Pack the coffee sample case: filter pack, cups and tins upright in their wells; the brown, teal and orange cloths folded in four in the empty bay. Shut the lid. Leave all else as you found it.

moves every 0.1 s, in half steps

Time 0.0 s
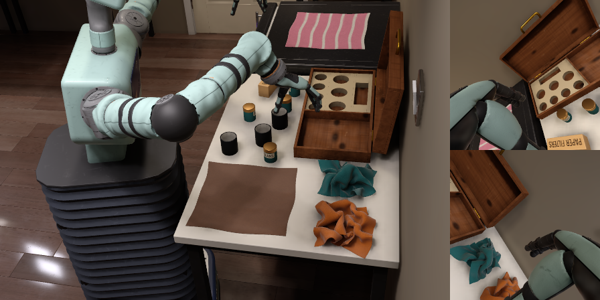C539 R526697534500600500600500503081t513490603i518589604m503590605e460653471 L502688659500600500400500497081t513510603i518411604m503411605e431670710

R497498499 L497496499
B501504497
L497498499 B502515488
B504528477
B506540468
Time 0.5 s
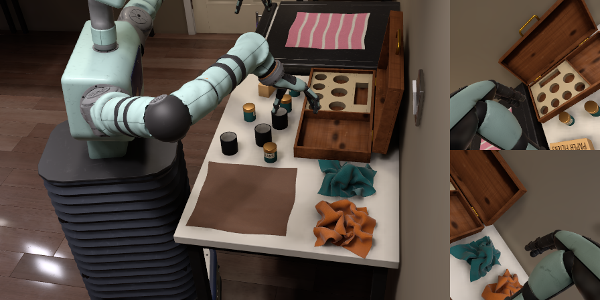C539 R524698535500600501600500498081t513490603i518589604m503590605e457653475 L507688661500600501400500502081t513510603i518411604m503411605e437670716

B508550461
B509556456
B510557454
B510555455
B509550459
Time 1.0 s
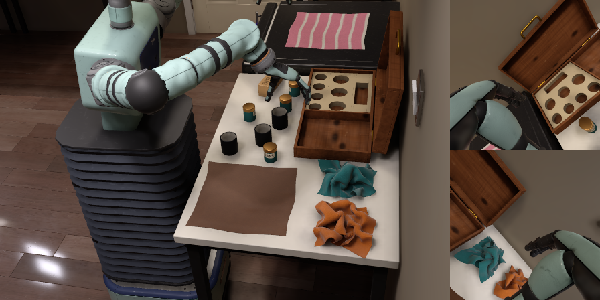C539 R521697545500600500598500482081t513490603i518589604m503590605e444653496 L523689673500600500402500517081t513510603i518411604m503411605e464670736

B506540467
B504529477
B502515488
hold
hold
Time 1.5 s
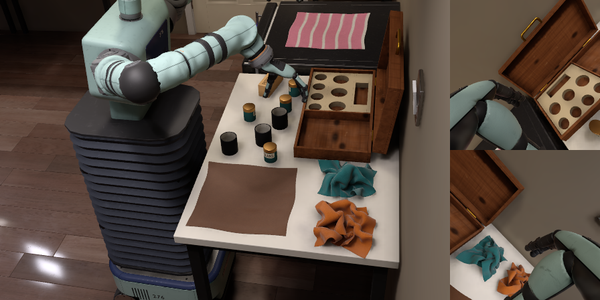C539 R520697548500600500597500475081t513490603i518589604m503590605e439653505 L531688675500600500403500525081t513510603i518411604m503411605e478670744

hold
hold
hold
hold
R498496501
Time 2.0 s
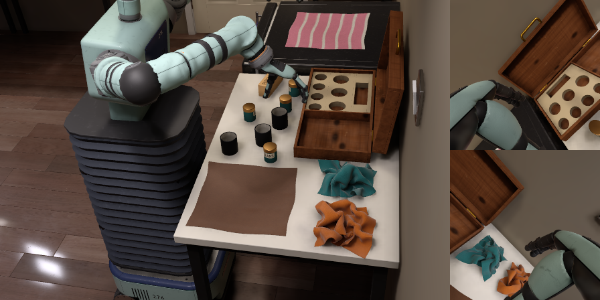C539 R520698549500600500597500475081t513490603i518589604m503590605e440653506 L531689676500600500403500525081t513510603i518411604m503411605e477670744

hold
hold
L497498499m500501500
L494510501500502500500t500499500i500501500
L489526501500504500500t500498501i500502501m500503500
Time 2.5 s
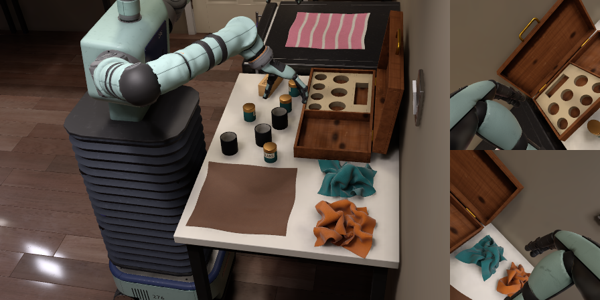C539 R520698548500600500597500475081t513490603i518589604m503590605e440653506 L531691675500600500403500525081t513510603i518412605m503411605e476670744

L482544500500506500500t500493502i500505502m500504500
L478556500500508500500t500497501i500503501m500502500
L477564498500510500500t500495501i500503501
L475570499500510500500t500492502i500504501m500501501
L475570499500510500500t500499500i500501499m500503500
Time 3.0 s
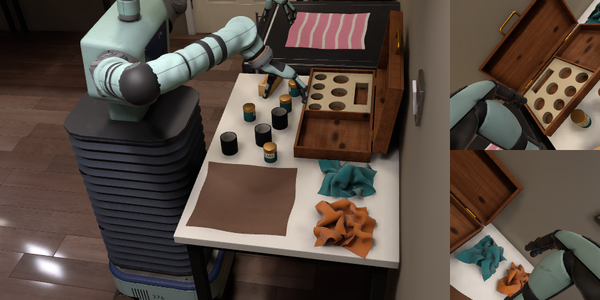C539 R520697548500600500597500475081t513490603i518589604m503590605e440653506 L525708675500600500406500534073t513502606i518418606m503414606e469670748

L475570499500512500500t500496501i500501500
L475570499500512500500t500503499i500497499m500501500
L475568499500510500500t500500499i500502499m500505500
L475568499500510500500
L478568500498510501500t500498499i500503500
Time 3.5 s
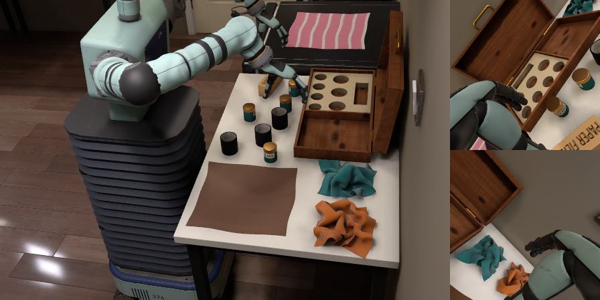C539 R520697548500600500597500475081t513490603i518589604m503590605e440653506 L519729674500600500410500543068t513501605i518421605m504420605e465671750

L482568500498508501500t500497500i500503500m500503500
L486568498500504500500t500496501i500504501
L491568500t500487501i500511501m500505500
L496564500t500499500i500499500m500500499
L496548500t500496500i500502500m500502500
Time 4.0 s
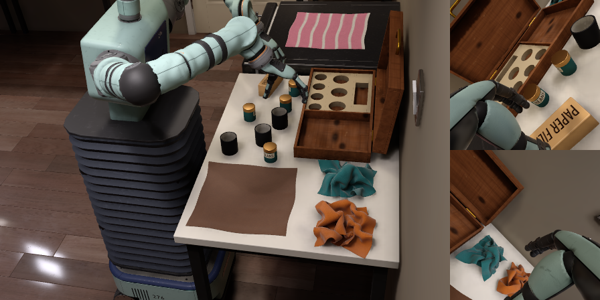C539 R520698548500600500597500475081t513490603i518589604m503590605e440653506 L517748674499600500411500546056t513494606i518426606m504424605e466685752

L497530499t500505499i500497499m499500500
L497512499t500499500i500501500m500503501
Lt500490500i500506500m500505500
L498498501t500501500i500500499m500501500
Lt500504499i500497499m500498499
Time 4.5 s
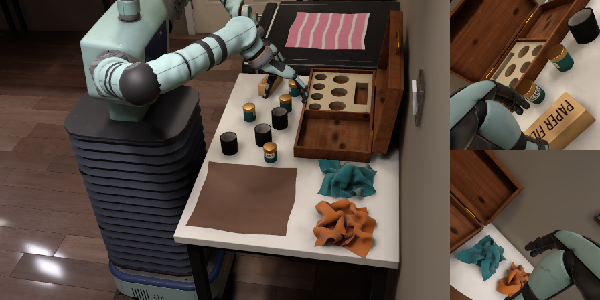C539 R520697548500600500597500475081t513490603i518589604m503590605e440653506 L517751675500600500411500546052t513492605i518428605m503427605e466689752

L497498499500502500500m500497500
L497504499
L498512501i500500501
L498520501
L498528501t500499500i500501500
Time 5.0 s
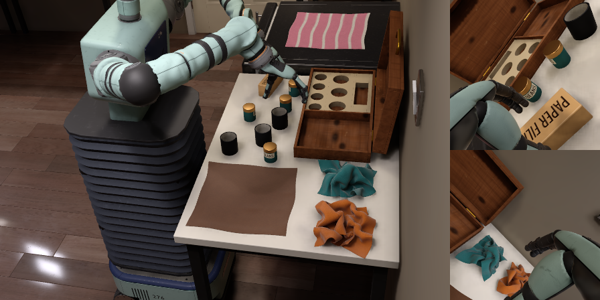C539 R520697548500600500597500475081t513490603i518589604m503590605e440653506 L517755675500600500412500547060t513497604i518425606m503425605e466692752

L498532501
L498532501
L498524501
L497514499
hold
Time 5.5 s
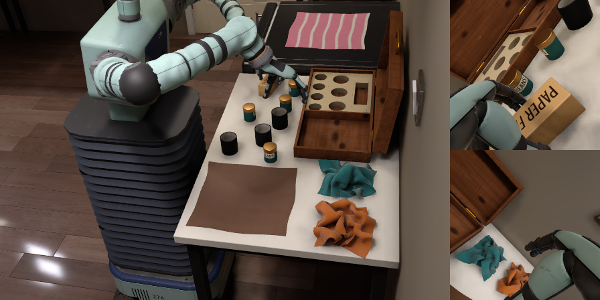C539 R520697548500600500597500475081t513490603i518589604m503590605e440653506 L517762675500600500412500547059t513496604i518425605m503425605e466699751

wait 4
L498494501
hold
hold
hold
Lt500495500i500505500m500505500
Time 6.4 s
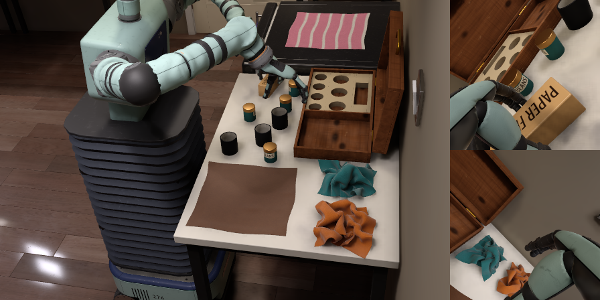C539 R520697548500600500597500475081t513490603i518589604m503590605e440653506 L517762675500600500412500547059t513496604i518425605m503425605e465699751

hold
Lt500495500i500505500m500505500
Lt500495500i500505500m500505500
Lt500495500i500505500m500505500
Lt500496500i500505500m500505500
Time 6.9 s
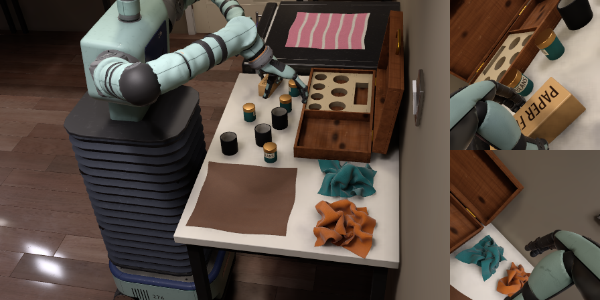C539 R520697548500600500597500475081t513490603i518589604m503590605e440653506 L517762675500600500412500547042t513488604i518434605m503433605e465699751

Lt500496500i500505500m500505500
Lt499496500i500505500m500505500
Li500505500m500505500
Lt500497500i500502500m500501500
Lt501489499i500505499m500502499
Lt502482496i500510498m500505498
Lt502480496i500511498m500506498
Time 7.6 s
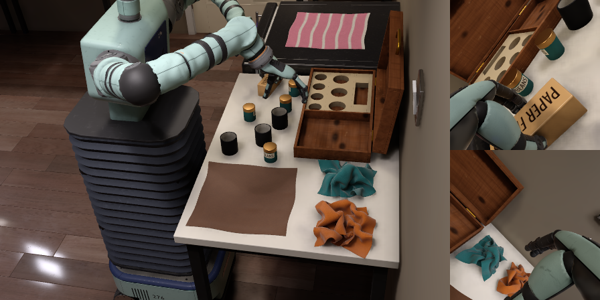C539 R520697548500600500597500475081t513490603i518589604m503590605e440653506 L517762675500600500412500547035t513485605i518438605m503437605e465699751

Lt502480495i499514497m500508498
hold
hold
L497482499
L497462499
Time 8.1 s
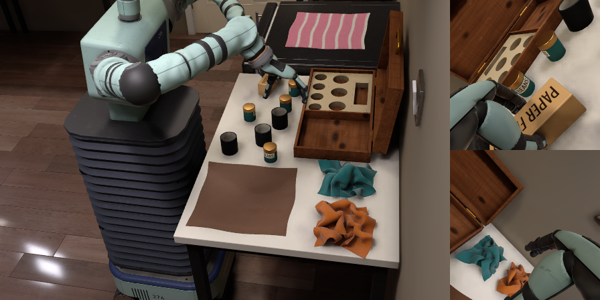C539 R520698548500600500597500475081t513490603i518589604m503590605e440653506 L517760675500600500412500547035t514485604i517438605m503438605e466698751

L499440498
L504426498
L521426489
L544438480500498500500
L562460473500494500500
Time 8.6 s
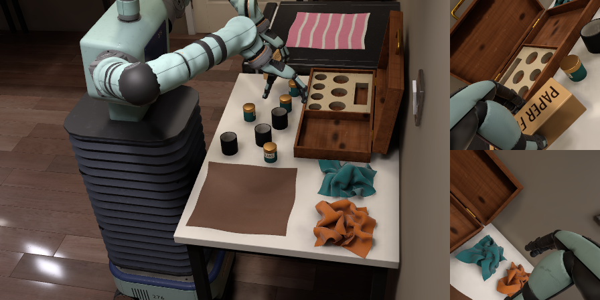C539 R520697548500600500597500475081t513490603i518589604m503590605e440653506 L524743672500600500411500545035t514485604i517438605m503438605e470688750

L574482469499492498500t500480496
L579494466499490498500
L579496466500490500500
L577496465501492497500
L577496465501492497500
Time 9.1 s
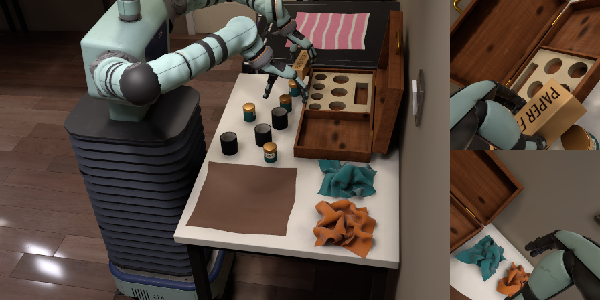C539 R520698548500600500597500475081t513490603i518589604m503590605e440653506 L546742662499600500407499538035t513485605i517438605m503438605e486701737

L577496465499492498500
L577498467499492498500
L577498467501492497500
L579498466501492497500
L579498466500492496500
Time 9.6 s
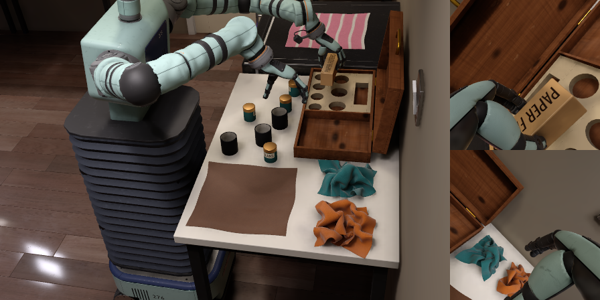C539 R520698548500600500597500475081t513490603i518589604m503590605e440653506 L569742653499600500405499531035t513485605i517438605m503438605e499706720

L577498467500492496500
L577498467501490497500
L574502469501490497500
L561514475500492496500
L547526483
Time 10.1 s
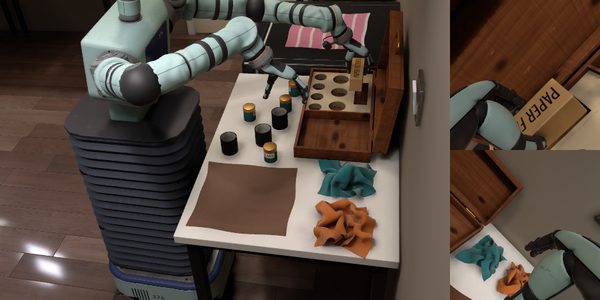C539 R520698548500600500597500475081t513490603i518589604m503590605e439653506 L587743645499600500403499524035t513485605i517438605m503438605e508705698

L529536490
L512542496
L503534501
L499522503
L496510502500498500500
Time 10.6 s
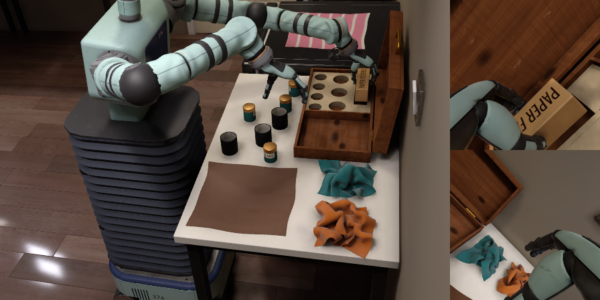C539 R520697548500600500597500475081t513490603i518589604m503590605e439653506 L592753643500600500403500524035t513485605i517438605m503438605e508708692

hold
hold
hold
L496498500
L496502500
L496504500
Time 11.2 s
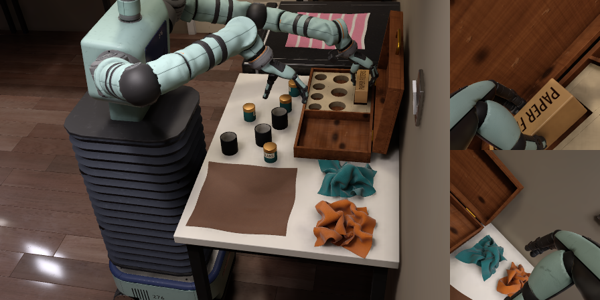C539 R520698548500600500597500475081t513490603i518589604m503590605e439653506 L591754643500600500403500523035t513485605i517438605m503438605e508709692

L496504500
L496504502
L498504501
L498506501
L496506502
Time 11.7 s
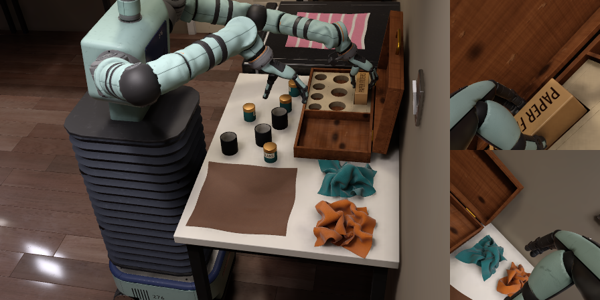C539 R520698548500600500597500475081t513490603i518589604m503590605e439653506 L591757643500600500403500523035t513485605i517438605m503438605e508710691

L496506502
L498506501
L498508501
L496508500
L496506500
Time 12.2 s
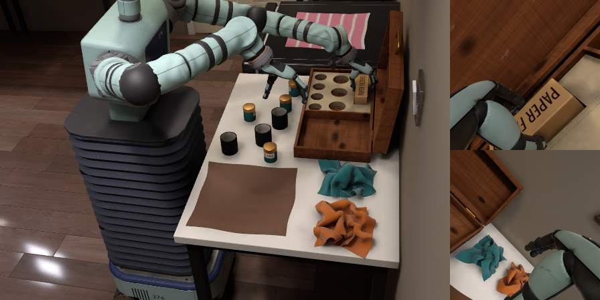C539 R520698548500600500597500475081t513490603i518589604m503590605e439653506 L591760643500600500403500523035t513485605i517438605m503438605e507711691

L496502502
L496502502
L498502501
L498502501
hold
hold
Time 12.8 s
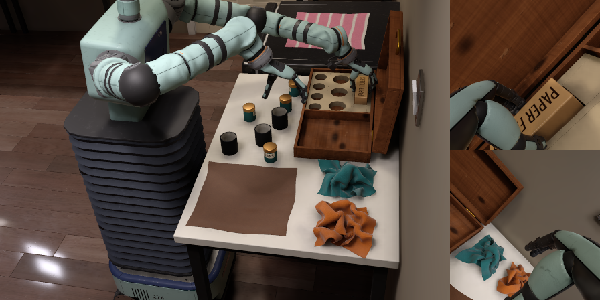C539 R520697548500600500597500475081t513490603i518589604m503590605e439653506 L591760643500600500403500523035t513485605i517438605m503438605e507711690

L498498501
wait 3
Lt501487498i500508499m500504500
Lt500498500i500501500m500501500
Lt500501500i500499500m500499500
Lt500501500i500499500m500498500
Lt500501500i500498500m500497500
Lt500502500i500497500m500496500
Lt500506500i500492500m500490500
